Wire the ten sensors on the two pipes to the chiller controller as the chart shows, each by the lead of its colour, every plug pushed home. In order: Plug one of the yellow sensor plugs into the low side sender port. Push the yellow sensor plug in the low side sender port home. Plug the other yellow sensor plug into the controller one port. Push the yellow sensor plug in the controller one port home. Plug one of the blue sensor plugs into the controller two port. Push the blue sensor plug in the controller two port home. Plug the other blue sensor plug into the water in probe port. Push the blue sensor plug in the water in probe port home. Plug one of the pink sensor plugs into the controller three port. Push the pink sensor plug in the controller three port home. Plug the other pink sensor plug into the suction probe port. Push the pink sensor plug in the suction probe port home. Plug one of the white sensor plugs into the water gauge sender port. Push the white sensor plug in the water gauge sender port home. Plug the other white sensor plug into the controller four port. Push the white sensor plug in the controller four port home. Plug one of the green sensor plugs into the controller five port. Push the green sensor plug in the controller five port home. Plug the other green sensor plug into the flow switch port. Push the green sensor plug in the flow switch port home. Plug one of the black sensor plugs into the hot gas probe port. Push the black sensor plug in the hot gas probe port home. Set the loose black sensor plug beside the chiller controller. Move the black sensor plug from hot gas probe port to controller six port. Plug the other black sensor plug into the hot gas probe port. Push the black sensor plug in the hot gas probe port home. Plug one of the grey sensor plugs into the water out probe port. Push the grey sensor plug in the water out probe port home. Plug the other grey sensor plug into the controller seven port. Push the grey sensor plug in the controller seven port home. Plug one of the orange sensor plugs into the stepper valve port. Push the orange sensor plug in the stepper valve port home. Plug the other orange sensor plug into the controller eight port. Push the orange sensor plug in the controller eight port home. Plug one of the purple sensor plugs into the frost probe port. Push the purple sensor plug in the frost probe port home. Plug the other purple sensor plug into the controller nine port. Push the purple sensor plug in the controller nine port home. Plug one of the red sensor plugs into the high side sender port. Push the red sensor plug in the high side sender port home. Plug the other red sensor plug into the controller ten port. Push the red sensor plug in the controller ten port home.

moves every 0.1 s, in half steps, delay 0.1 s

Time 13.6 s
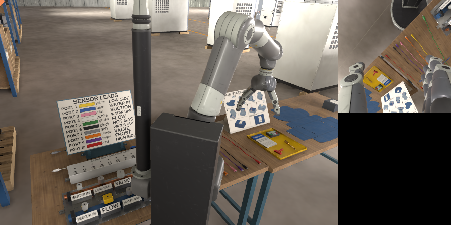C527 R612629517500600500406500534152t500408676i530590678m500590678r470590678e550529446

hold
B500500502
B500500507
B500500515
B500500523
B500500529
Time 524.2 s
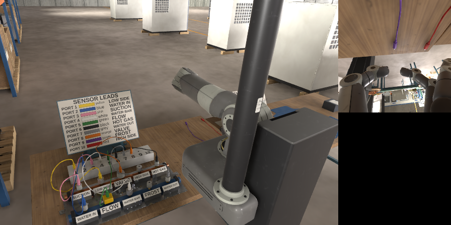C527 R603702523535580450590487542025t500475658i530623659m500523660r470622659e521593498

R510518500
hold
hold
hold
hold
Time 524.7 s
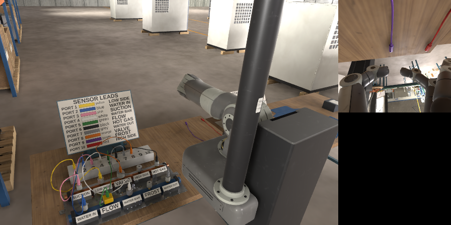C527 R606707523534578448591487540025t500475658i530623659m500523660r470622659e525598500

hold
R500508500500502500500
R500520498
R502538498500502500500
R500550498500504500500
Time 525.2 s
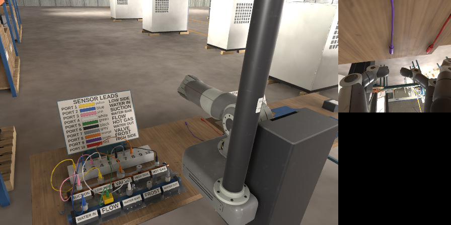C527 R606711523534578447591486538025t500475658i530623659m500523660r470622659e527601500

R499556496500504500500
R500554498500504502500
R500544500
R500530500
R500516498
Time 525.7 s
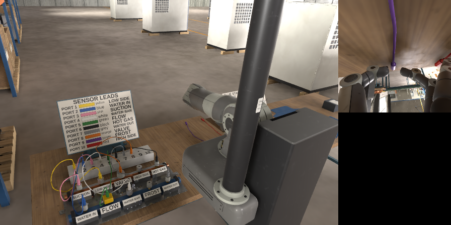C527 R606723522532578446592487536025t500475658i530623659m500523660r470622659e532610500

R500508500
Ri500504496
R500504500t500499501
Ri500504496
Ri500504495
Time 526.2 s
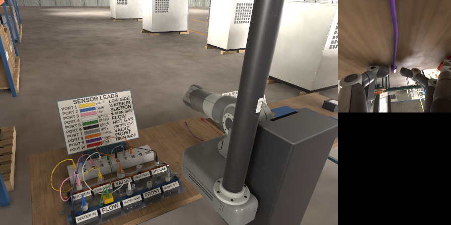C527 R606725522532578446592487536025t500475657i530624658m500523660r470622659e533611500

hold
Ri500504495
Ri500505494
Rt500498502i500506493
Rt500503501i500502497m500496500r500502498
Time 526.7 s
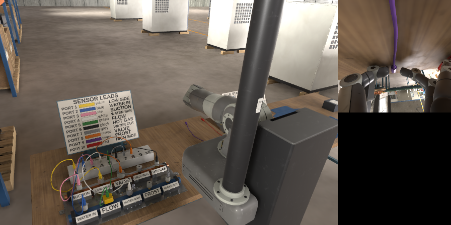C527 R606725522531578446592487536025t500475657i530624657m500523660r470622659e533611500

Rt500504501i500501499m500495500
Rm500495500
Rt500503500i500501499m500495500r500503497
Rt500503500m500495500
Rm500495500
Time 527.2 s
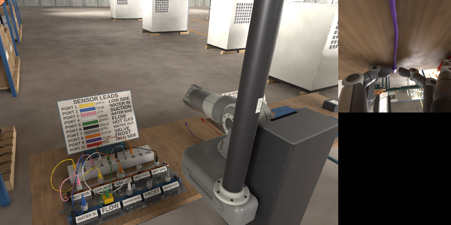C527 R606725522531578446593487536015t500479657i530624658m500517660r470621660e533611500

Rt500503501m500495500
Rt500503501m500495500
Rt500504501m500495500
Rt500502499i500501499m500495498
Rt500509495i500498502m500485491r500501499
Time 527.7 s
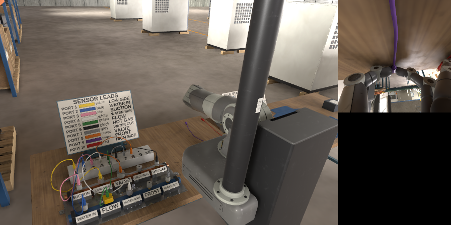C527 R606725522532578446593487536007t500482658i530623658m500512661r470621660e533611500

Rt500515491i500494505m500476483r500497503
Rt500517490i500491508m500473481r500493505
Rr500492506
Ri500491507r500492506
R500502498i500489509r500492505
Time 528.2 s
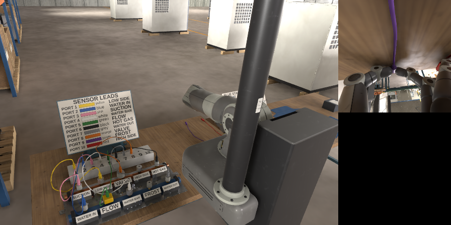C527 R606725523532578447592486536006t500482658i530620661m500512661r470613666e532611500

R500498498t500518489i500489508r500493504
R497494496
R497490496m500472480r500494503
R500484498i500492505r500493504
R500478498i500492505r500493504e494490499
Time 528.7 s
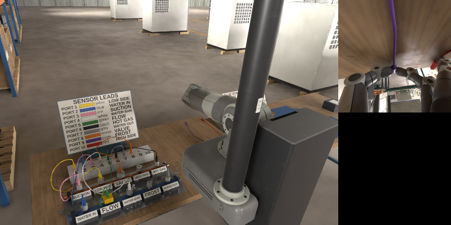C527 R606722523532578447592486536006t500483658i530611668m500512661r470602673e531609500

R500470498t500516490i500492505m500473482r500494503e490486500
R500468500t500513492i500492505m500478486r500495502e492478501
R500474502t500510494i500492505m500483490r500495502e496484503
R500484500t500509495i500495503m500485491e498488500
Ri500498501
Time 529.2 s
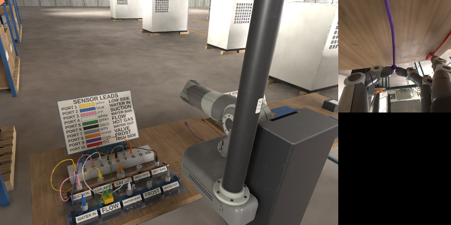C527 R606716522532578446592487536006t500483658i530600675m500512661r470595677e529605500

Ri500501499
hold
Ri500500499
R500498500i500498500r500501499
R496490499500498500500i500497501
R491480495500496500500i500496502
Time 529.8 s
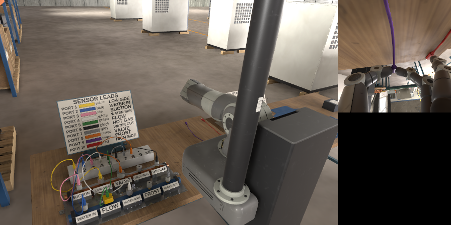C527 R606715522532578446592487536006t500483658i530599675m500512661r470593677e529604500

R485464492499492504500
R480452489497484507500
R476444488495476509500t500510494m500484490
R471440487496472511500
R470438489494470513500t500512493m500481488
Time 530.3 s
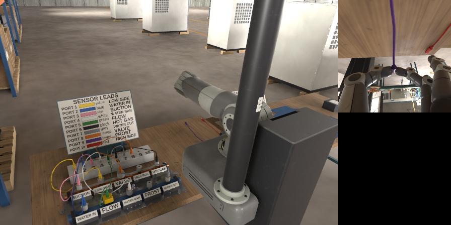C527 R602704520534579449588492548006t500483658i530595676m500512661r470595676e521593498

R471438487492468514500t500513492m500479486
R471438485492468514500t500515491m500476484
R467440485492468512500t500516490m500474482e466434469
R463440484492468512500t500518489m500472480e465436463
R460440482492470512500
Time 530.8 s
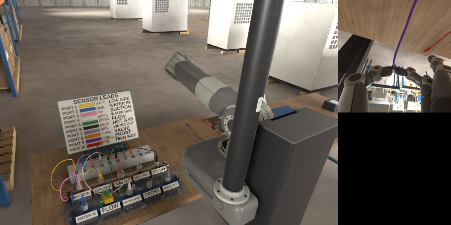C527 R592686516539581457566507575006t500483658i530595676m500512661r470595676e508568488

R458442481490470512500
R452444478490468512500
R443448475492468514500
R436454470492470514500
R430462467492472515500
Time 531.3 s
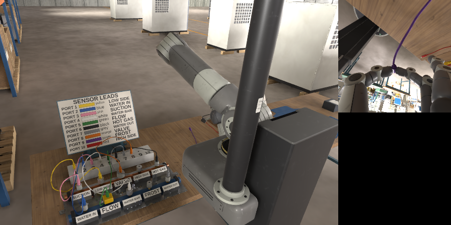C527 R578670510541584464538520590006t500483659i530595676m500512662r470595676e502547474

R423468464493472517500
R416474462495472519500e491440435
R412480460495474519500
R408484459496478523500
R408488459496480525500
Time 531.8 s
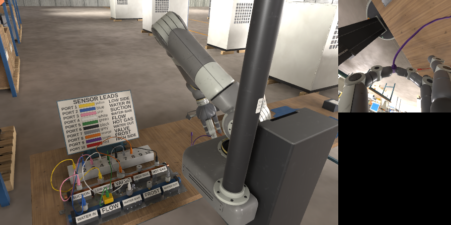C527 R555663500535589471508528596006t500483659i530595676m500512662r470595676e501529456

R410492459499484529500
R410494459499488531500
R412496460499490533500
R416498462500492535500e541460481
R419500463500496536500e543464489
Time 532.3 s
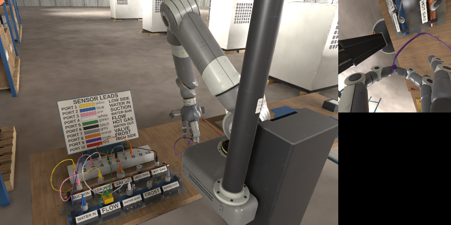C527 R531661489515595474488527595006t500483659i530595677m500512662r470595676e509517447

R421500465502498538500e546470498
R428502468502500538500
R431506467500500538500
R434510471500500538500
R436512472502502538500
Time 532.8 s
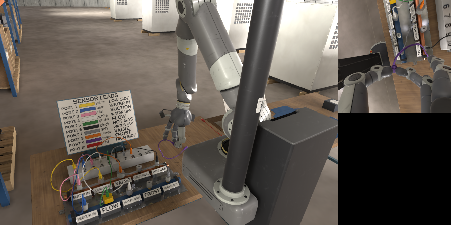C527 R509662479483596476476520595006t500483659i530595677m500512662r470595676e520510447

R441518474502502536500
R447524475500502536500e513524553
R452534480500502538500e506540570
R459544483502502538500e504556584
R467554485502502538500e505576599
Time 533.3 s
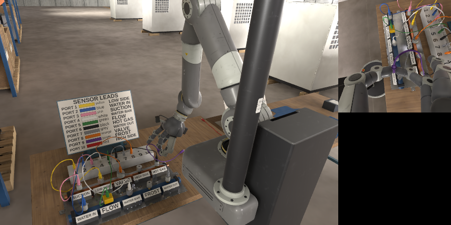C527 R491669471449583477470508595006t500483659i530595677m500512662r470595676e524518463

R474558490502502538500e508594606
R479564494502502534500
R483568495501500530500
R487562496500500522500
R491552497500502514500
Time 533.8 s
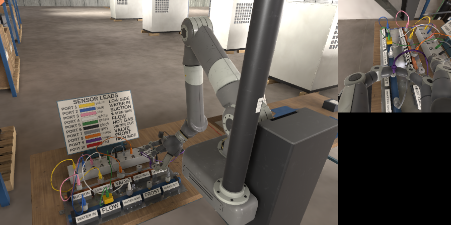C527 R484684468428566477468498595006t500483659i530595677m500512662r470595676e525539485

R496536499
R498520498
R498508500t500517489i500499500m500473481r500499501
Rt500514492i500497501m500477486r500497502
Rt500510494i500495502m500483489r500495502
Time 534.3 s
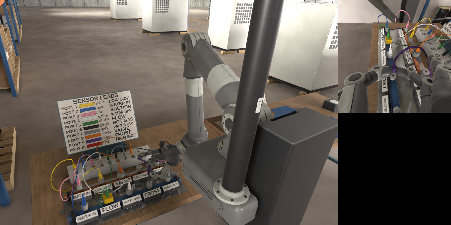C527 R482692467424561478469496595006t500483659i530594677m500512662r470594676e526551492

Rt500509495i500498501m500484491r500498501
Ri500501500
Rr500503499
hold
hold
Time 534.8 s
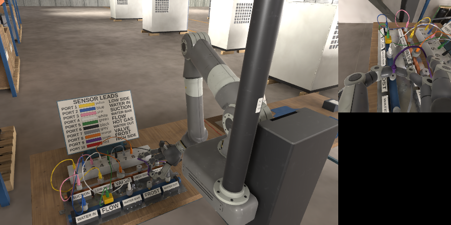C527 R482692467424561478469496595006t500483659i530593677m500512662r470592678e526551492

Ri500501499r500501499
R500504500500500502500
R502508500
R502516502498500502500
R502526502499500504500
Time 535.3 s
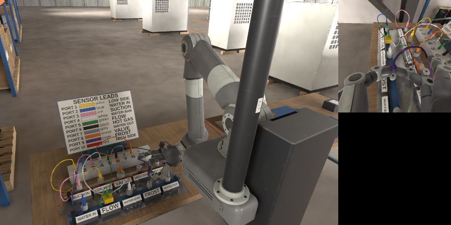C527 R482693467424561478469495595006t500483659i530594676m500512662r470594676e527553493

R502532502499500504500
R502530500499500504500
R500524500
R500520500
R500516500
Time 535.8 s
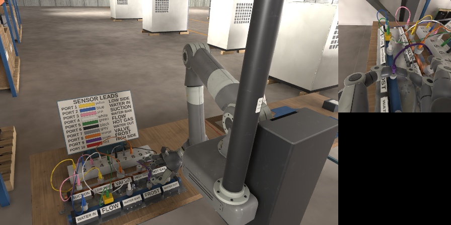C527 R482701468422558477469495595006t500483659i530594676m500512662r470594676e528564497

R502512500
R502512500
R502514500t500512493m500481488r500501500
R500512500t500513492m500479486
R500510500t500515491m500476484
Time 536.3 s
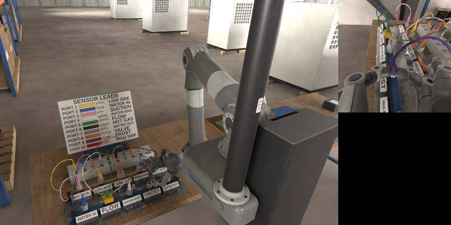C527 R482703468421558477469495595006t500483659i530594676m500512662r470594676e529566498

R500508500t500516490m500474482
R502506500t500518489m500472480
Rt500519488m500471479
hold
hold
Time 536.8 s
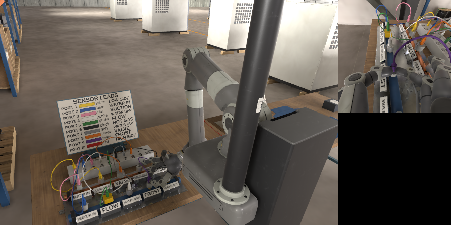C527 R483704468421558478469495595005t500483659i530594676m500511662r470595676e529567498

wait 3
Ri500501500
Rt500513491i500508496m500479485r500507496
Rt500503497i500517491m500495494r500518490
Rt500496498i500522487m500506498r500522486
Rt500495499i500521486m500508499
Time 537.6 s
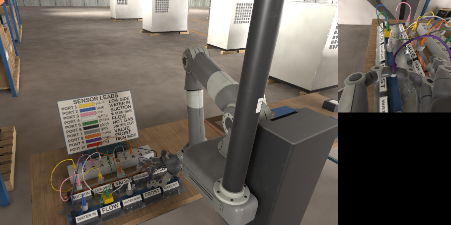C527 R483705468422558477469495595005t500483659i530605671m500512661r470606671e529567498

Rt500494500i500515488m500509500r500514489
R500500500t500497500m500505500r500508494
Rt500499500m500502500r500507495
hold
Rm500499500
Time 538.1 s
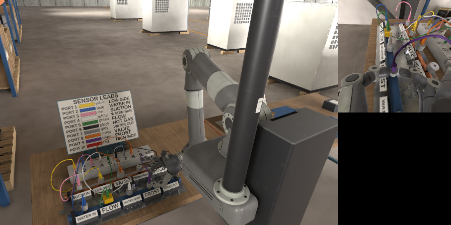C527 R483705468422558477469495595018t500478657i530624657m500520660r470624657e528568498

hold
R496496499499500496500
R491492497501500494500
R489492496503500493500
R489492496503500493500
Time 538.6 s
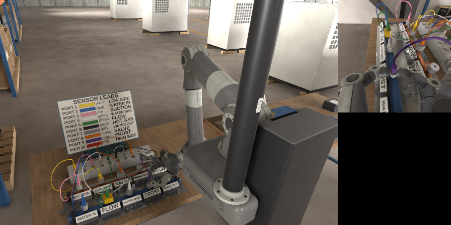C527 R482704467423560478469496595018t500478658i530624657m500519660r470625657e526565497

hold
R498498500
hold
hold
hold
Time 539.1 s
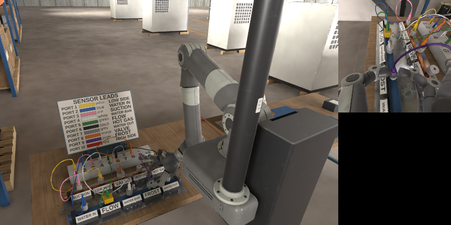C527 R480703467425562478469496595017t500478658i530624657m500519660r470625657e524562495

Rt500505500m500496500
hold
Rm500496500
Rt500499500m500496500
Rt500504497i500498502m500491496r500498502
Rt500511493i500496504m500482489r500495505
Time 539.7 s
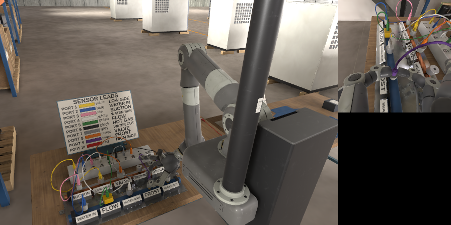C527 R480703467425562478469496595011t500482658i530624657m500516660r470625657e524562495

Rt500517490i500493506m500475483r500491507
Ri500492506m500476484r500491507
R500502500i500492506m500476485r500492506
R500504500i500492506r500492505
R500508502i500492505r500492505
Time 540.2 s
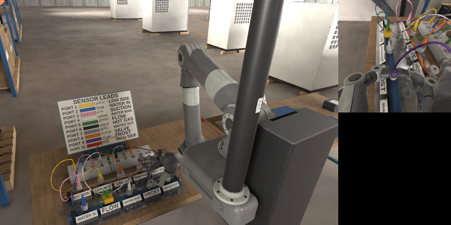C527 R480703467425562478469496595007t500483656i530616664m500514658r470615665e524563495

R500516502t500515492i500492505r500492505
R502520502i500492505r500492505
R500518502i500492505r500492505
R502514502i500492505r500492504
Ri500491504
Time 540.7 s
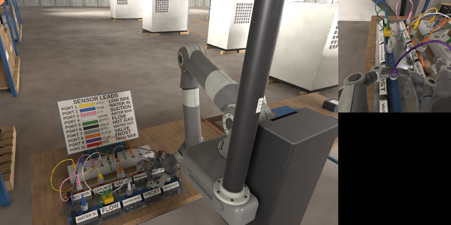C527 R480705467425562478469496595007t500484656i530603672m500514658r470602673e523565496

hold
Ri500495502r500496501
hold
R502510502
R502504502
R502500502
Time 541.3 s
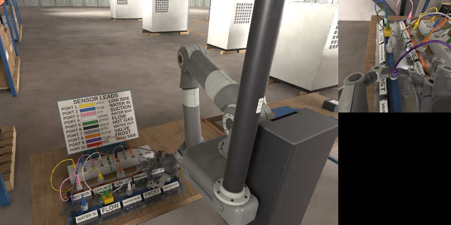C527 R480705467425562478469496595007t500484656i530594676m500514658r470594676e523564495

R502498502
hold
R500498500
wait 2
Rt500513493i500503499m500479487r500504499
Rt500501498i500514493m500494495r500512494
Rt500487502i500519489m500512500r500522488
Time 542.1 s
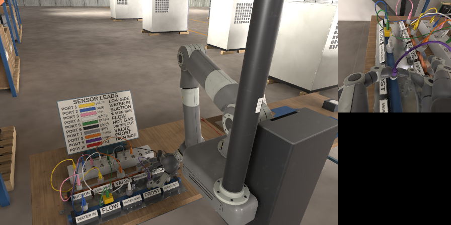C527 R480704467425562478469496595007t500483657i530596676m500514659r470596675e524564495

Rt500482501i500521487m500519501r500521487
R502498500t500481501i500518487m500521501r500516489
Rt500489500i500512491m500512501r500511491
Ri500507494
Rt500499500m500500501
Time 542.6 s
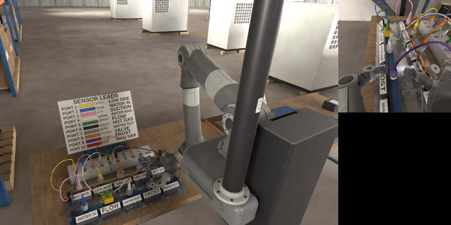C527 R480704467425562478469496595045t500465658i530622659m500534660r470622659e524564495

Rm500499500
hold
R502498502
R505494503
R515486504
R528474507500500498500
